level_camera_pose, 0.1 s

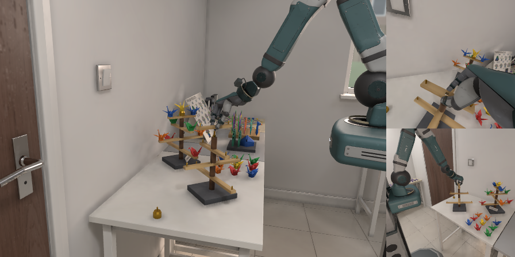R 88 231 1043, -39 89 -24, -53 0 85, 7, tips 16 31 125, 15 61 126, 7 44 64. Base. Camera 506, 1 23 97, 100 -3 0
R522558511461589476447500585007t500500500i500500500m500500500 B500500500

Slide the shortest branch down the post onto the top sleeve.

R522559511461589476448501585000t501508498i501493498
